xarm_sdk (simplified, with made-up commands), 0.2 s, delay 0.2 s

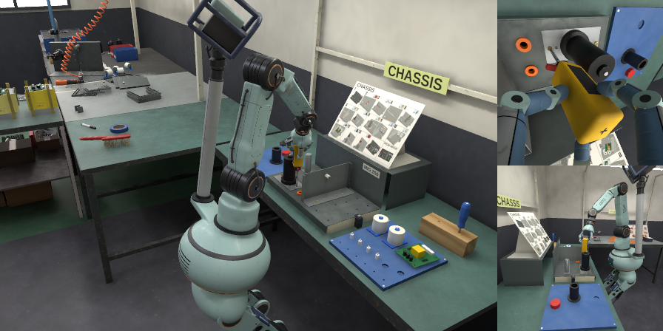R 350 232 215, 23 43 -87, 43 76 49, 40, tips 0 -24 145, 27 16 146, -23 17 145. Base. Camera -565 -1111 961, 40 80 -45, 90 -45 0
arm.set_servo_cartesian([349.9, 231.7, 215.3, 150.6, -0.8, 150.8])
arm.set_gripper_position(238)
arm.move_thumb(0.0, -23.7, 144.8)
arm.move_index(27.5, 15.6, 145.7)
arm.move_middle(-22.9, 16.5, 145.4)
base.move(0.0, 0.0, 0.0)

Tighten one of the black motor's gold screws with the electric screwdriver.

arm.set_servo_cartesian([350.1, 231.9, 217.2, 150.5, -0.8, 150.5])
arm.set_gripper_position(146)
arm.move_thumb(1.0, 2.4, 130.8)
arm.move_index(-25.7, -5.0, 101.6)
arm.move_middle(25.1, -7.6, 99.4)
base.move(0.0, -0.1, 0.0)
